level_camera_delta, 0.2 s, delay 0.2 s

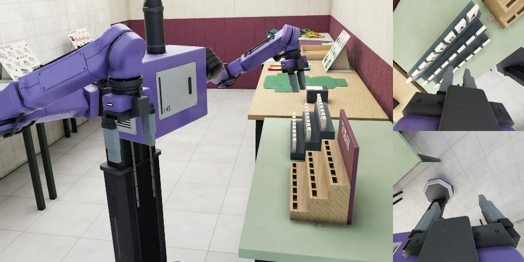R -149 318 786, 0 100 0, -58 0 -81, 94. L 395 403 1565, 20 97 -12, -90 14 -40, 26. Base. Camera 648, -1 34 94, 100 4 0

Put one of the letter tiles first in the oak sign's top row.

R500500500 L513529462511536509500 B500500500
